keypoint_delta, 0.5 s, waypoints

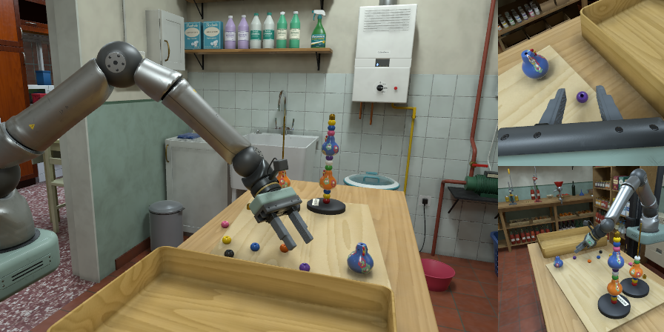R 113 329 726, 50 64 -58, -76 0 -65, 44. Camera 406, 0 22 97, 100 -2 0

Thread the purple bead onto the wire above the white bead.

R512547487500500501500500501
